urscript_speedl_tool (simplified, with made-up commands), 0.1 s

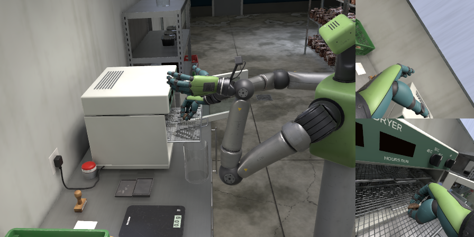R -9 687 1447, -49 87 -4, -60 -31 74, 14, tips 16 29 124, 21 57 125, 4 61 126, -12 52 121, -28 55 109. L -4 379 1164, -63 -17 76, 76 2 64, 96, tips 15 12 123, 21 -106 124, 4 -106 125, -13 -107 122, -28 -104 102. Camera 1776, -3 43 90, 100 6 0

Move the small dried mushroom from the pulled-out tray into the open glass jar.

right: speedl(in_tool([0.098, -0.054, -0.042, 0.07, 0.07, -0.66]), a=5)
right: rq_move(254)
right: set_thumb([0.000, 0.000, 0.000])
right: set_index([0.000, 0.000, 0.000])
right: set_middle([0.000, 0.000, 0.000])
right: set_ring([0.000, 0.000, 0.000])
right: set_little([0.000, 0.000, 0.000])
left: speedl(in_tool([0.000, 0.000, 0.000, 0.00, 0.00, 0.00]), a=5)
left: rq_move(0)
left: set_thumb([0.000, 0.000, 0.000])
left: set_index([0.000, 0.000, 0.000])
left: set_middle([0.000, 0.000, 0.000])
left: set_ring([0.000, 0.000, 0.000])
left: set_little([0.000, 0.000, 0.000])
